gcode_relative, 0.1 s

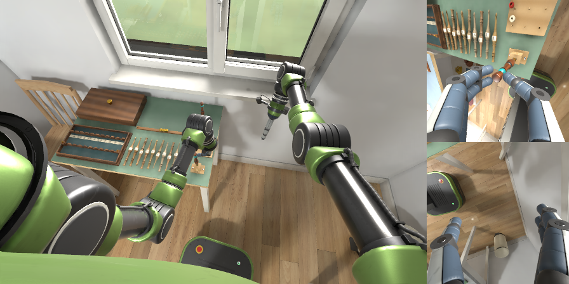R 681 -56 287, 9 1 -100, 99 -14 9, 126, tips 0 -75 146, 12 74 147, -12 74 147. L 490 224 188, -7 42 -91, 15 -89 -42, 16, tips 0 17 146, 12 -16 147, -12 -16 147. Camera 100 20 1034, 48 15 -86, 29 -96 0

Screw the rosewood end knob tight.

T1 G91 G1 X0.4 Y-0.1 Z-0.2
T2 G91 G1 X0.6 Y0.1 Z0.0 A-0.1 B0.1 C4.8 S14.7
T2 M100 (thumb) 0.0 -2.4 0.0
T2 M100 (index) 0.0 1.7 0.0
T2 M100 (middle) 0.0 2.6 0.4
